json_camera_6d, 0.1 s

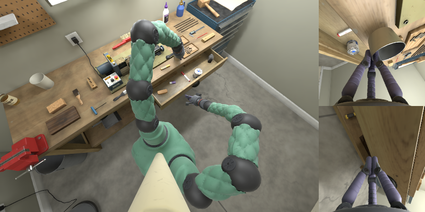R 249 -91 974, -49 -39 78, -55 -56 -62, 2. L 184 -407 895, 33 -4 94, -67 -71 21, 7. Camera 904, 0 -36 -93
{"right": {"position": [0.249, -0.091, 0.974], "rotation": [-0.675, 0.736, -0.057, -0.553, -0.556, -0.620], "gripper": 0.002}, "left": {"position": [0.184, -0.407, 0.895], "rotation": [-0.661, 0.703, 0.262, -0.673, -0.710, 0.207], "gripper": 0.007}}

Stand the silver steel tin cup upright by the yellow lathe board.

{"right": {"position": [0.249, -0.090, 0.973], "rotation": [-0.675, 0.736, -0.058, -0.553, -0.556, -0.620], "gripper": 0.000}, "left": {"position": [0.184, -0.405, 0.898], "rotation": [-0.662, 0.702, 0.264, -0.672, -0.711, 0.206], "gripper": 0.000}}
